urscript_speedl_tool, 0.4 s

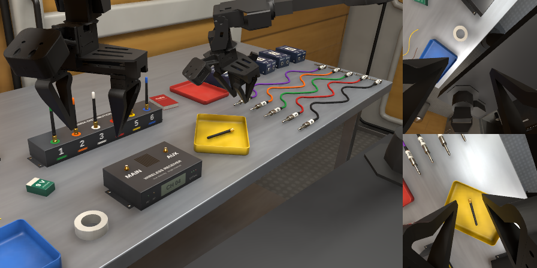R 106 353 888, 28 93 23, 57 3 -82, 39. L -130 242 482, 4 100 -1, 96 -4 -27, 66. Camera 1305, 2 46 89, 100 -5 0

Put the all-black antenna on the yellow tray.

speedl(in_tool([0.021, 0.010, -0.028, -0.01, -0.19, 0.00]), a=5) # right
rq_move(103) # right
speedl(in_tool([0.000, 0.000, 0.000, 0.00, 0.00, 0.00]), a=5) # left
rq_move(0) # left
